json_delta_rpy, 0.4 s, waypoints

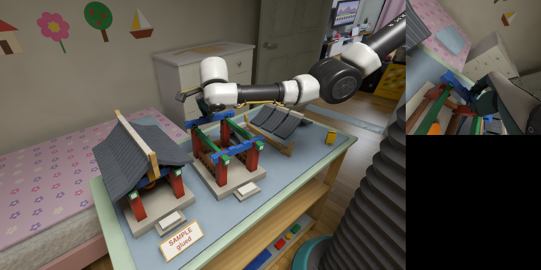R 543 -419 202, -22 -10 -97, 25 -97 5, 7, tips 16 35 125, 22 57 126, 6 56 125, -10 43 56, -22 42 51. Base. Camera 661 210 545, -12 -83 -55, -98 18 -7

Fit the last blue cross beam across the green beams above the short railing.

{"arm": {"position": {"x": -1.9, "y": 0.2, "z": -0.2}, "rotation": {"roll": 0.0, "pitch": -0.1, "yaw": 0.0}, "grip": 0.00, "thumb": {"thumb_x": 3.0, "thumb_y": 25.0, "thumb_z": -10.0}, "index": {"index_x": -1.6, "index_y": -16.2, "index_z": -7.0}, "middle": {"middle_x": -0.6, "middle_y": -8.0, "middle_z": -3.6}, "ring": {"ring_x": -0.2, "ring_y": -0.2, "ring_z": 0.0}, "little": {"little_x": 0.4, "little_y": 0.0, "little_z": 0.1}}, "base": {"forward": -0.3, "left": 0.1, "turn_left": 0.0}}
